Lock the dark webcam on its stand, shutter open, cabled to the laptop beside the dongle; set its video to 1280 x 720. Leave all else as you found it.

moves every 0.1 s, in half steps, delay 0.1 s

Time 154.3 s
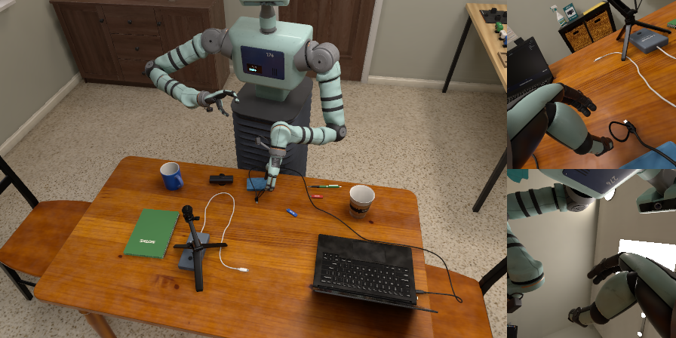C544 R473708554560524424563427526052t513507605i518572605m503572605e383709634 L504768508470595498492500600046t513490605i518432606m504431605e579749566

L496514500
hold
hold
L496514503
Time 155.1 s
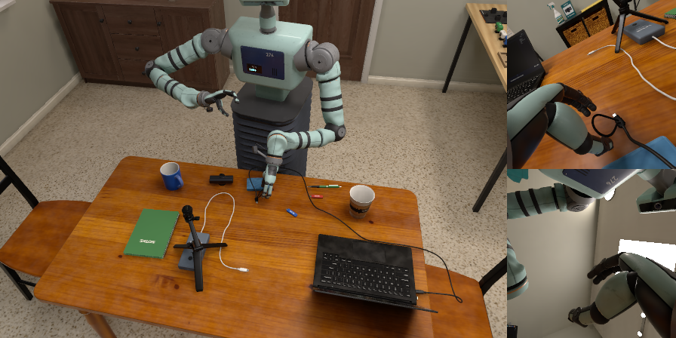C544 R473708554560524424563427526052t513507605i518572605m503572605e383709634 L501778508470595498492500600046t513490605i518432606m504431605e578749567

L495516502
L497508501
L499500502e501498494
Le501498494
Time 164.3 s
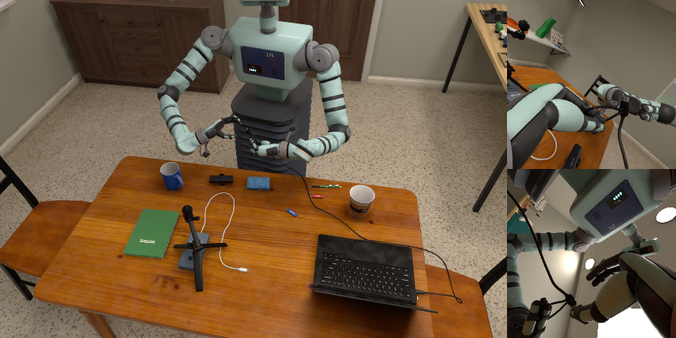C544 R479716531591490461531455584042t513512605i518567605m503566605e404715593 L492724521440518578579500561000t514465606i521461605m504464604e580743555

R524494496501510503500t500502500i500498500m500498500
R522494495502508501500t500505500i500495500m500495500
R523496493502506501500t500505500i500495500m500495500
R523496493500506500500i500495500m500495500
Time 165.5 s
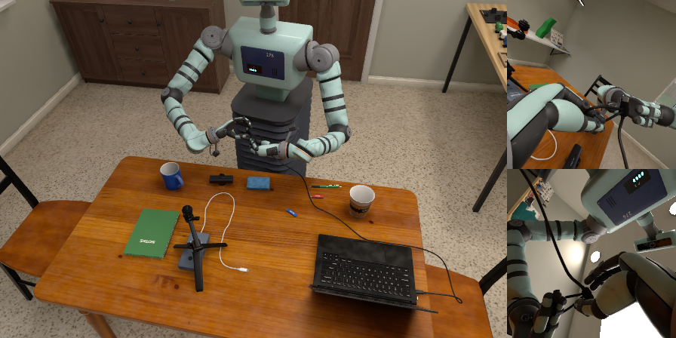C544 R488715527588491454538454580025t513521604i518558605m504559606e407717591 L492724521440518578579500561000t514465606i521461605m504464604e580743555

R498498504t500502500i500499500m500496499
Rt500504500i500497500m500494499
Rm500495500
Rt500504500i500497500m500496500
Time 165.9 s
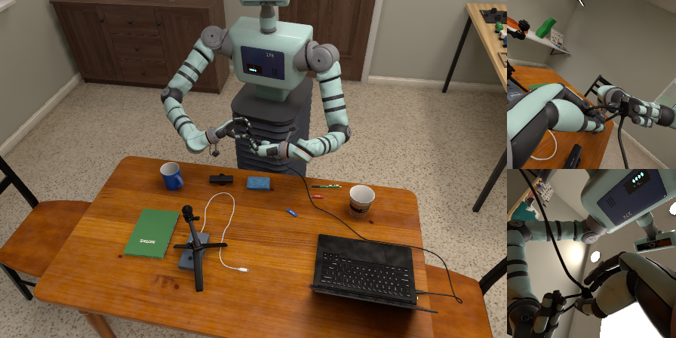C544 R488715527588491454538454580017t513524604i518556605m504553605e407717591 L492724521440518578579500561000t514465606i521461605m504464604e580743555

Rt500503500i500497500m500496500
Rt500503500i500497500m500496500
Rt500503500i500497500m500496500
Rt500499500i500497500m500501500
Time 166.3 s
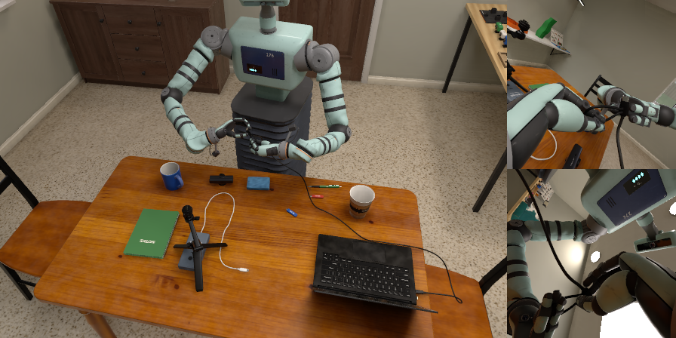C544 R488715527588491454538454580012t513527604i517553605m503550605e407717591 L492724521440518578579500561000t513465606i521461605m504464604e580743555

Ri500496500m500501500
hold
Ri500496500
Rt500501500i500501500
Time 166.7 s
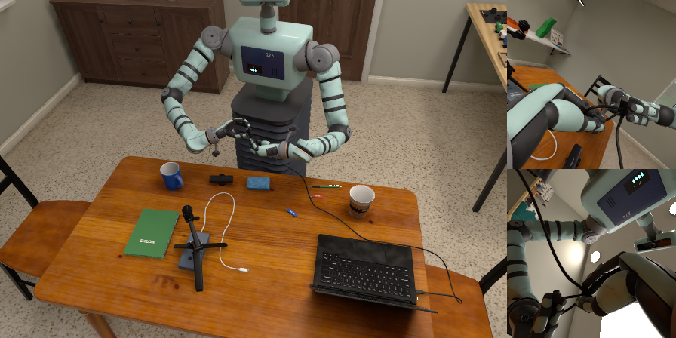C544 R488715527588491454538454580012t513525604i518549605m503551605e407717591 L492724521440518578579500561000t513465606i521461605m504464604e580743555

Rt500508498i500497499m500497499
Rt501511497i500495498m500496499
Rt501508498i500495498m500497499
Rt501508498i500494498m500497499
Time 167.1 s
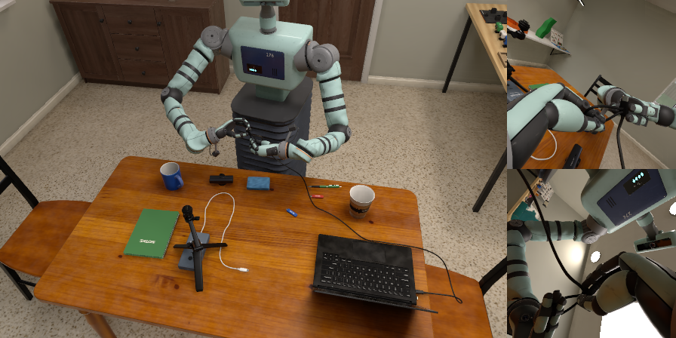C544 R488715527588491454538454580009t513528604i518549605m503550605e407717591 L492724521440518578579500561000t514465606i521461605m504464604e580743555

Rt501510497i499494498m500496498
Rt501511497i499493498
Rt501512496i499492497m500495498
hold
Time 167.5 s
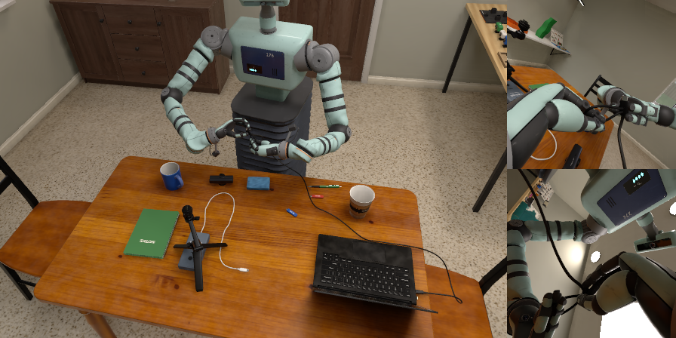C544 R488715527588491454538454580008t513528604i517548605m503549605e407717591 L492724521440518578579500561000t514465606i521461605m504464604e580743555

hold
hold
Lt501482494i496508496m500501499
Lt500494497i497499499m499492501
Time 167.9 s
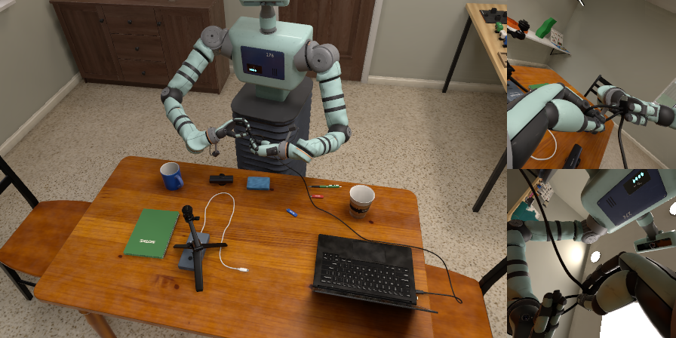C544 R488715527588491454538454580008t513528604i517548605m503549605e407717591 L492724521440518578579500561000t513465606i520460605m504464604e580743555

Lt499510499i498487501m499481502
L501498503t500515499i499480501m500481501
Lt500517499i499482500
Lt500513499i499490500m500491500
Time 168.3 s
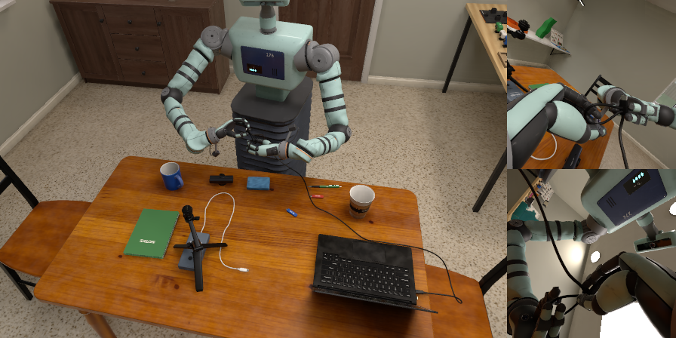C544 R488715527588491454538454580007t513528604i517548605m503549605e407717591 L492724521440518578579500561020t513477605i518443606m503445605e580743555

Lt500505499i499497499m500495500
Li500501500
Rt499511497 Lt500499500i500501500
hold
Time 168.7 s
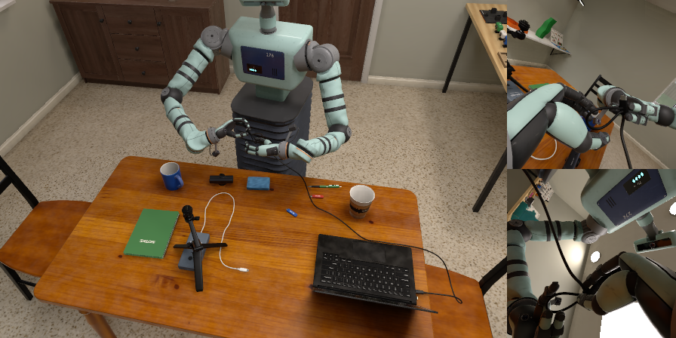C544 R488715527588491454538454580007t514528604i517548605m503549605e407717591 L492724521440518578579500561029t513482604i518440605m503440605e580743555

L506502496
L520510481
L531516468e502494492
L534514461
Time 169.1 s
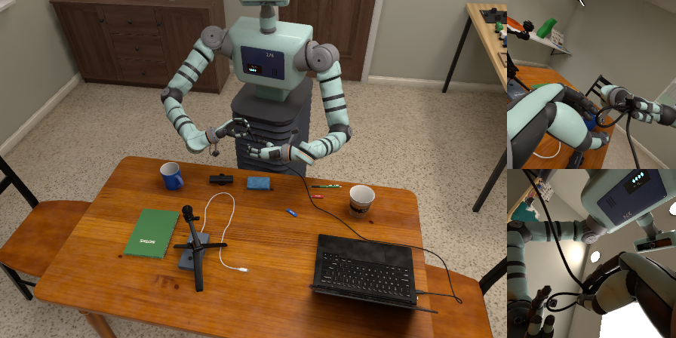C544 R488715527588491454538454580007t513528604i517548604m503549605e407717591 L497727516440517578579500561029t513482604i518441605m503440605e581742554

L536508457
L536504457500500500500
L527500466
L513498486
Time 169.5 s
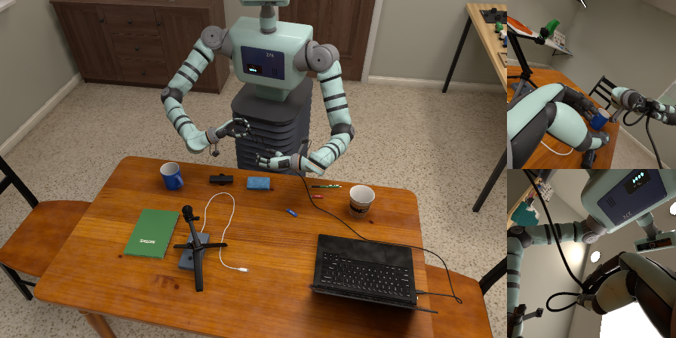C544 R488715527588491454538454580007t513528604i517548604m503549605e407717591 L503728507440517578579500561029t513482604i518441605m503440605e583739550

hold
hold
hold
hold
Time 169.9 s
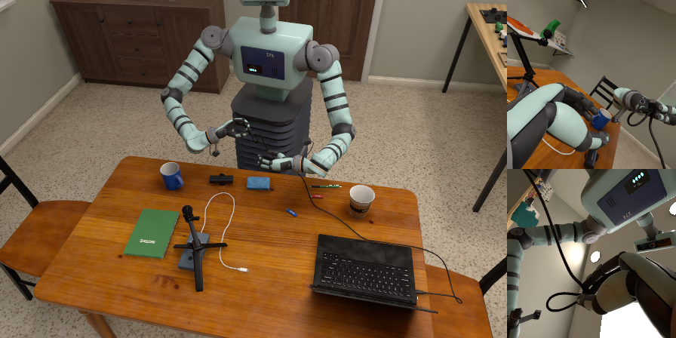C544 R488715527588491454538454580007t513528604i517548604m503549605e407717591 L504728507440517578579500561029t513482604i518441605m503440605e583738550

hold
L497498501
Rt499512496i500494498
hold
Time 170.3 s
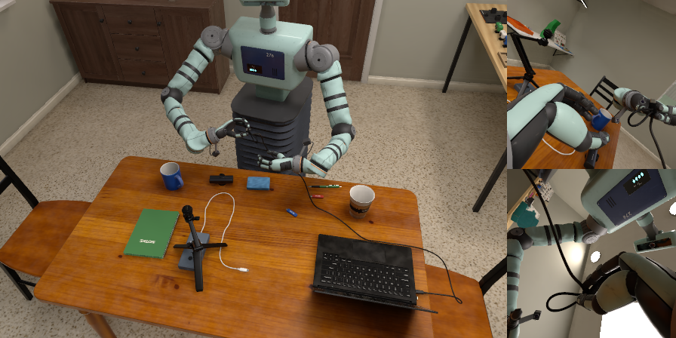C544 R488715527588491454538454580007t513528604i518548605m503549605e407717591 L503728507440517578579500561029t513482604i518441605m503440605e583738550

hold
hold
R488502507508502493500 L492516507492492494500
R474506512515502483500 L486536511484484488500
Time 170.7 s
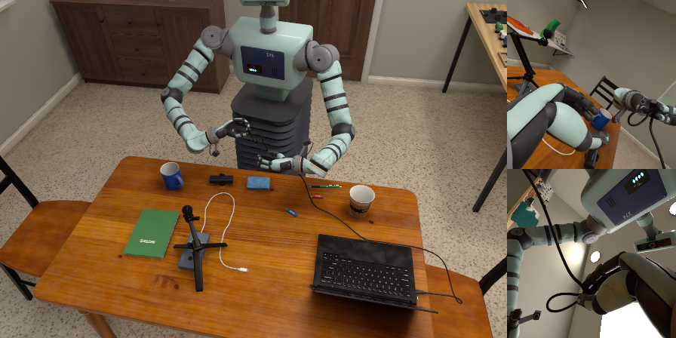C544 R487716528588491453537451579007t513528604i518548605m503549605e407718593 L503730507438520576577500563029t513482604i518441605m503440605e583739551

R466508515517502477500t500513495i499493497m501495498 L484544515481480484500
R463512518519504474500 L482546514479478484500e494528541
R463514518522504473500t500514495i499492497 L482548514477478483500e489530543
R463512518523504471500t500515495 L480550515479478484500
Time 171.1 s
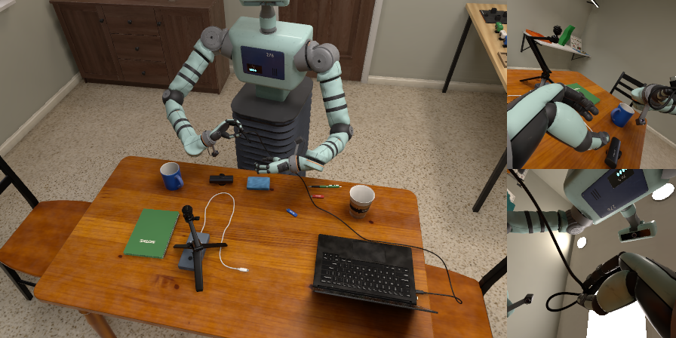C544 R479719531584482449528433569007t513529604i517548604m503549605e406725600 L499742509431539561567502575029t513482604i518441605m503440605e582745560

R463512518523504471500t500513496i500493498 L480550515479478484500
R463512518523502471500t500515495i500492497 L482550516480478482500
R465512514522502473500t500513495 L482550516480476482500
R466512511523504473500t500512496i499493498 L480550515477476483500e470524559
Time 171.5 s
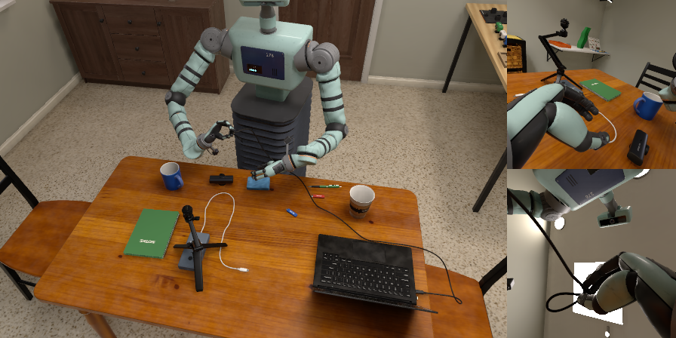C544 R470722534578474443513418556007t513529604i518547605m503550605e407732609 L494754511428556541553506584029t513482604i518441605m503440605e579751571

R468512507525504474500t500513495i499493497 L480550515477478483500e463524560
R470514503525502474500t500514495i499492497e503512521 L482548514479480484500e474516552
R471514500525502474500t500511496i500494498 L485542513483482485500e489510537
R472514498526502477500i500494498 L487532509485484489500e498504523
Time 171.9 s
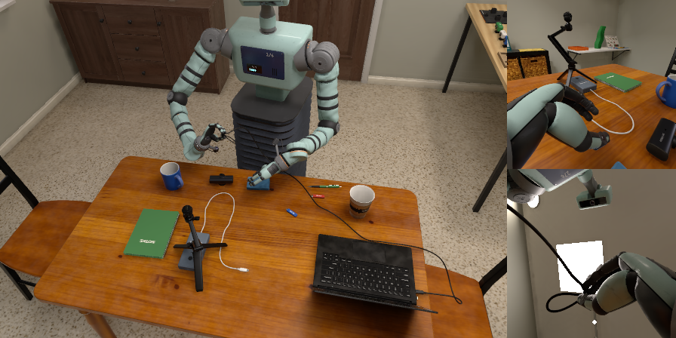C544 R463725534571472436497407538007t512529604i517547605m503550605e407735615 L490765513431569521541514590029t513482604i518441605m503440605e574754582

R471514500526502477500 L495518506492490494500e499502513
R471514500524502476500 L498504504497498496500
R471512500525504474500 L501498503
R473512501527504475500 L502496501500500500500
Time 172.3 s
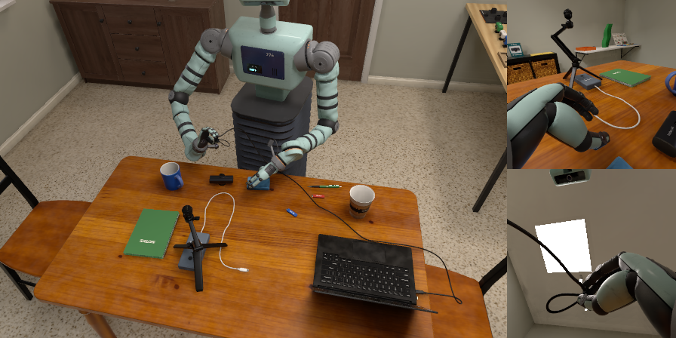C544 R456729533565473429480404519007t512528604i518547605m503550605e407737620 L489768514433572516538516591029t513482604i518441605m503440605e574755584

R478514499526502477500
R486512498526502477500
R491512496527502475500
R492512494528502478500
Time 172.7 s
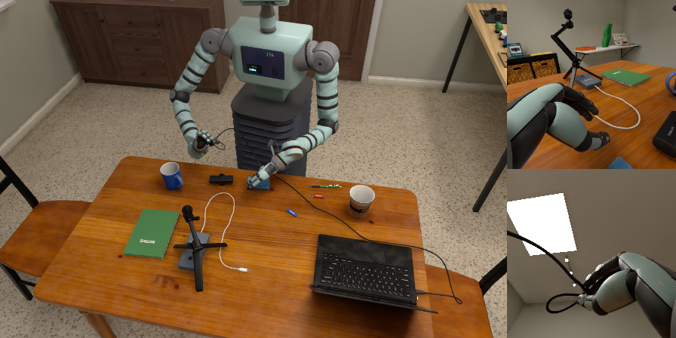C544 R452732532559477423463407500007t512528604i518547605m503550605e407739626 L489768514433572515538516591029t513482604i518441605m503440605e574755584

R492512494528504478500
R493512497526504477500
R493510497526502477500
R492512494528502478500
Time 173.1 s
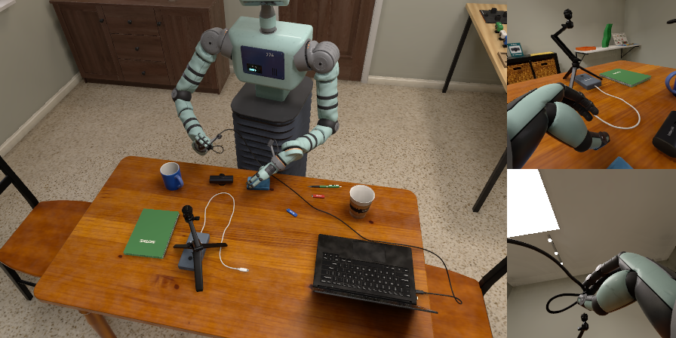C544 R450736530555484418447417482007t512528604i518547605m503550605e408741631 L489768514433572515538516591029t513482604i518441605m503440605e574755584

R492512494528504478500
R493512497526504477500
R500514500526508477500e512512521
R507516503525512479500e526520525
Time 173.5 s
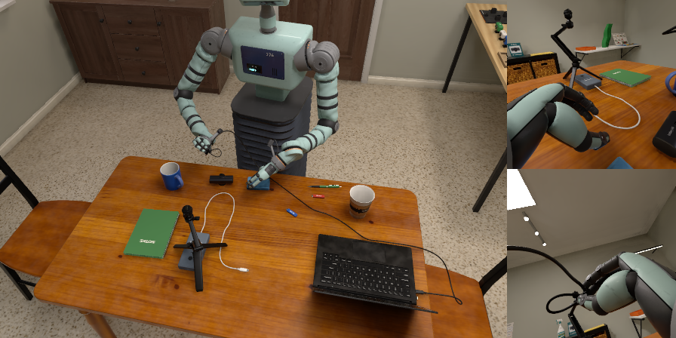C544 R448740529548493413431435467007t512528604i518547605m503550605e410743636 L489768514433572516538516591029t513482604i518441605m503440605e574755584

R512518508524514478500
R513518510524516478500
R515518509523516480500
R515518509523516480500
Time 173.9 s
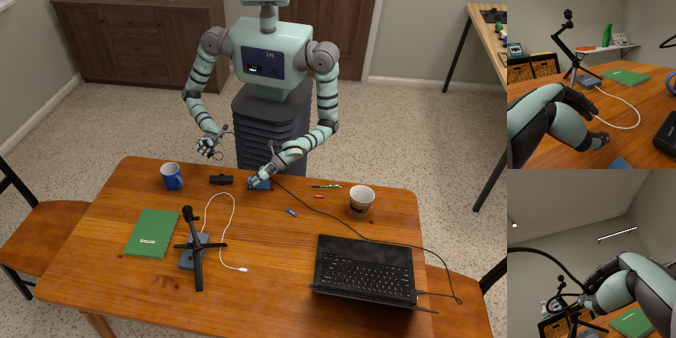C544 R450745530539501408420451466007t512528604i518547605m503550605e420749643 L489768514433572515538516591029t513482604i518441605m503440605e574755584

R515520509524516478500
R516520508525516479500t502512497
R514518507525516479500
R514518509524516478500
